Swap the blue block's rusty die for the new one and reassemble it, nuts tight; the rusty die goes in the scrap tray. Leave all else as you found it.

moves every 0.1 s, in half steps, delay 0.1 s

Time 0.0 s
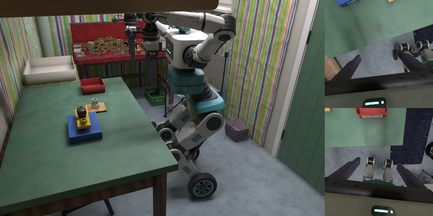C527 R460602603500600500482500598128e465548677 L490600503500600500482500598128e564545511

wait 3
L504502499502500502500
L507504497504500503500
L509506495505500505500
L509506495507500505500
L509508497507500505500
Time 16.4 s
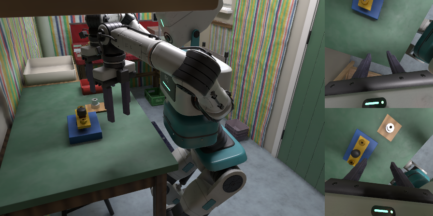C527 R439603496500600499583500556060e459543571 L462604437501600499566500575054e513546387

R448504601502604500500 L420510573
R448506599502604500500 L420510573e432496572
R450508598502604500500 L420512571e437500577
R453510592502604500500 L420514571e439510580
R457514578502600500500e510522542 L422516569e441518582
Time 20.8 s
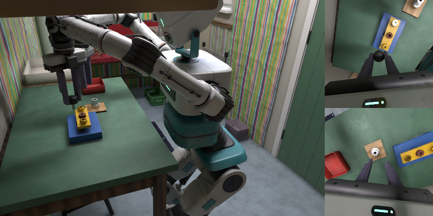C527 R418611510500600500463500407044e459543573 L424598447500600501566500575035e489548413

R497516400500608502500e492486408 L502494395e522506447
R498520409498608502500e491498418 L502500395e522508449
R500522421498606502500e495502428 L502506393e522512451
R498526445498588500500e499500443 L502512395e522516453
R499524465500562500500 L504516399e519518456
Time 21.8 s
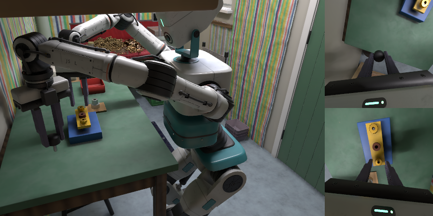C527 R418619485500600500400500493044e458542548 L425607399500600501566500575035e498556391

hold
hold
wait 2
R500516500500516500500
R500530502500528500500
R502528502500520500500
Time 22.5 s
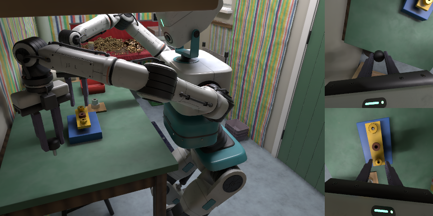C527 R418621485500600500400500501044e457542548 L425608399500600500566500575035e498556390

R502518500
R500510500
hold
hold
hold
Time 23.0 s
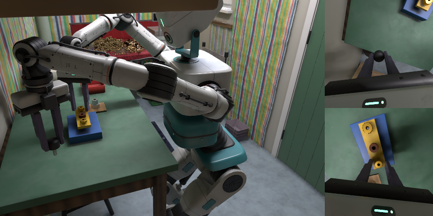C527 R418625485500600500400500506044e457542548 L425608399500600500566500575035e498556390

R500498500500500500472
hold
hold
hold
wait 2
R498500502500474502500
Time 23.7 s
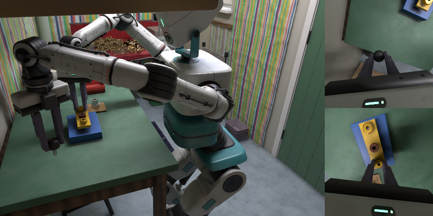C527 R418624485500600500400500507027e457542548 L425608399500600500566500575035e498556390

R498500502500426502500
R498500502500392500500
R498498502500384500500
R498498502498382500500
R498498502498382500500
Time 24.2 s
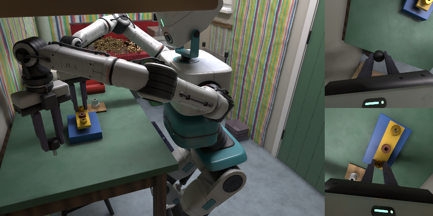C527 R418624485500600500435500424027e452548552 L425608399500600500566500575035e498556390

R498498502500382500500
R498498502500382500500e487520508
R498498502500382500500
R498496502500382500500
R498496502500382500500
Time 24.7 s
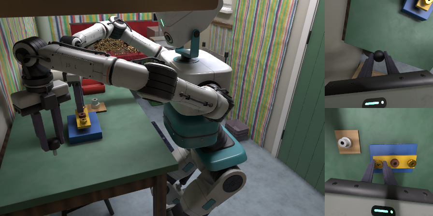C527 R418624485501600500540500408027e447555554 L425608399500600500566500575035e498556390

R498496502500382500500
R498496502498382500500e491516505
R498496502498382500500
R498496502498382500500
R498494502500382500500
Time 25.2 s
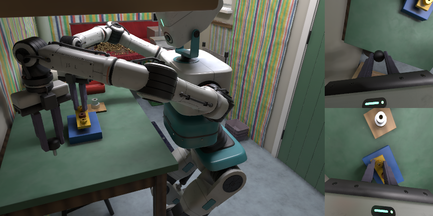C527 R418624485500600500600500496027e444561555 L425608399500600500566500575035e498556390

R498494502500384500500
R498494502500384500500e495512503
R498494502500382500500
R498494502500382500500
R498494502500382500500
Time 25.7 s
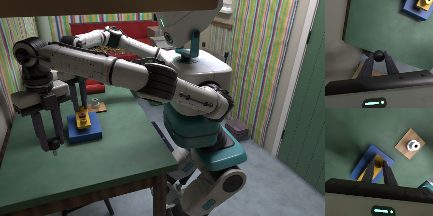C527 R418624485500600501547500588027e442566556 L425608399500600500566500575035e498556390

R498492502500382500500
R498492502500382500500e498508502
R498492502500382500500e498506500
R498492502500408500500
R498492502500456502500
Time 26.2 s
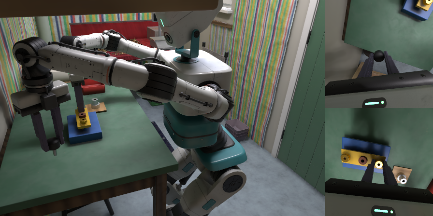C527 R418624485500600500448500585027e441569556 L425608399500600500566500575035e498556390

hold
hold
R498492502500506500511
R500492502500518500500
R500492502500558502500
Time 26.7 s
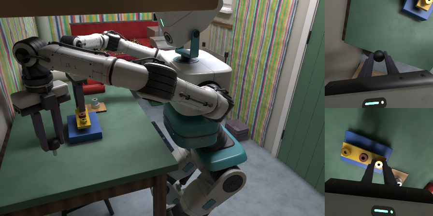C527 R418624485500600500449500586027e441569556 L425608399500600500566500575035e498556390

R500492502500596502500
R502500500500612500500
R500502498500614500500e507482497
R500500498500614500500
R502500500500614500500
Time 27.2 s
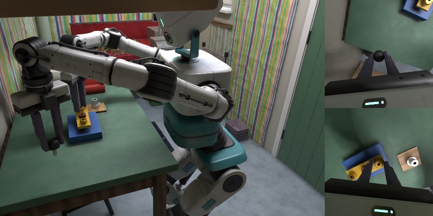C527 R418623485500600501545500589038e442565556 L425608399500600500566500575035e498556390

R500500500500614500500e508482499
R500500500500614500500
R500500500500614500500
R500502500498614500500
R500500500500614500500e512478502
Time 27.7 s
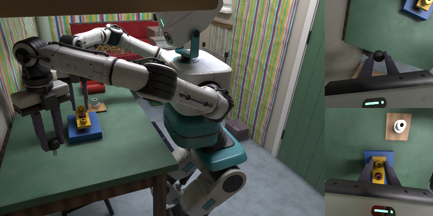C527 R418624485500600500600500501038e444561555 L425608399500600500566500575035e498556390

R500500500500614500500
R500500500500614500500
R500500500500614500500
R500500500500614502500
R502500500500616500500e515474496
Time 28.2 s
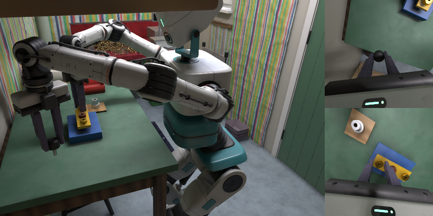C527 R418624485500600500537500407038e447556555 L425608399500600500566500575035e498556390

R502500500500616500500
R500500500500614500500
R500502500500614500500
R500500500500614500500
R500500500500614500500e521472485
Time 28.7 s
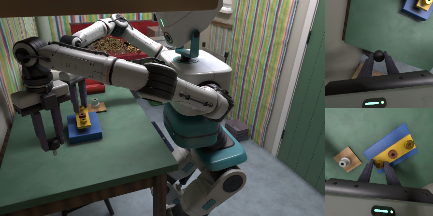C527 R418624485500600499443500418038e451549553 L425608399500600500566500575035e498556390

R500500500500614500500
R500500500500614500500
R500500502500606500500
R500500500500566500500
hold
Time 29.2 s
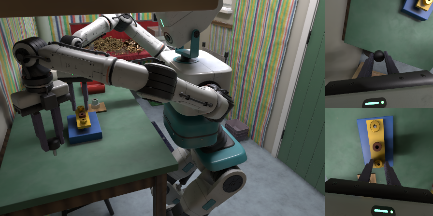C527 R418624485500600500400499497038e456543549 L425608399500600500566500575035e498556390

hold
hold
R500500502500494500478
R500500502500482500500
R500500500500442500500
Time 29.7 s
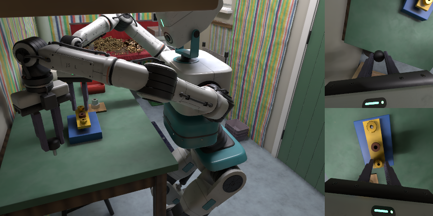C527 R418624486500600499400499492031e456543550 L425608399500600500566500575035e498556390

R502500500500402500500
R500498500500386500500
R500498500500384500500e482522509
R500498500500382500500 L502498500
R500498500500382500500
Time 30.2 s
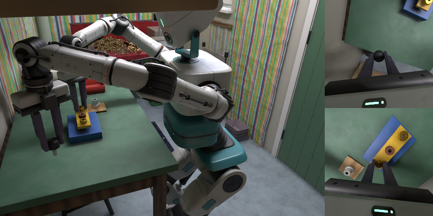C527 R418624485500600500466500406026e451550553 L425608399500600500566500575035e498556390

R500498500500382500500
R502496500500382500500
R502496502500384500500e489518506
R502496502500384500500
R502496502500382500500
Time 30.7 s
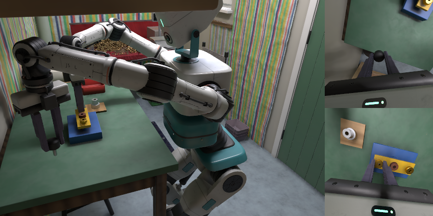C527 R418624485500600500561500421026e446556555 L425608399500600500566500575035e498556390

R500496502500382500500
R500496502500382500500e491516503
R500494502500382500500
R499494504500384500500
R499494504500384500500
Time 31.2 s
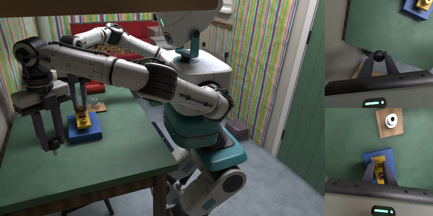C527 R418624485500600500598500521026e444562556 L425608399500600500566500575035e498556390

R499494504500382500500e495512503
R497494504500382500500
R498494502500382500500
R498492502500384500500
R498492502500384502500
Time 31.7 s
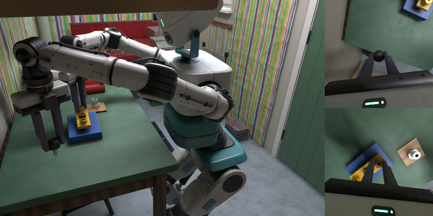C527 R419624485501600500524500597026e442567556 L425608399500600500566500575035e498556390

R498492502500382502500e498506500
R498492502500382502500e498504500
R498492502500392502500e498506500
R498492502500432502500
hold
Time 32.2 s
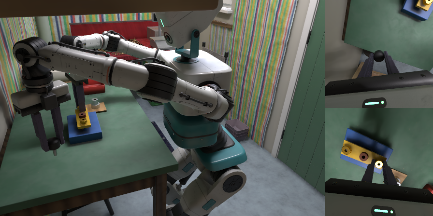C527 R419624485500600500434500575026e441570556 L425608399500600500566500575035e498556390

R498492500
hold
R498492500500502502512
R498492500500506502500
R498492500500520502500
R498492500500558502500
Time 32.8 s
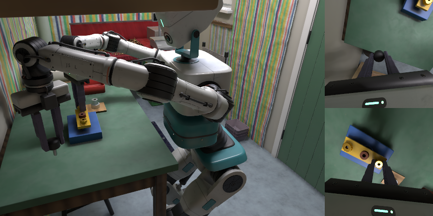C527 R418624485500600500437500578028e441570556 L425608399500600500566500575035e498556390

R498492500500598500500
R500502500500616500500
R500502500500618500500e506482501
R502500500500618500500
R502500498500618500500
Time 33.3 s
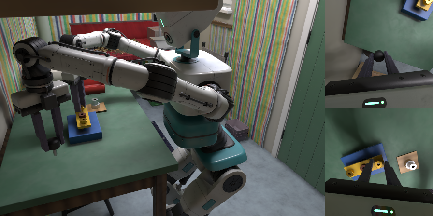C527 R418623486500600500535500594038e442566556 L425608399500600500566500575035e498556390

R500502500500616500500
R500500500500616500500e508482501
R500500500500618500500
R500500500500618502500
R500502500500618502500e510480502
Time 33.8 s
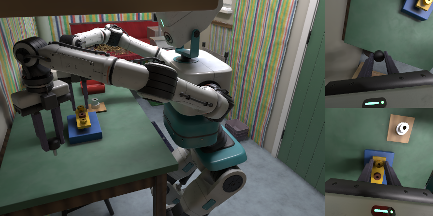C527 R418623485500600501600500509038e444562555 L425608399500600500566500575035e498556390

R500500500500618500500
R500500500498616500500
R500500500500616500500e512478500
R502500500500618500500
R500500500500618500500
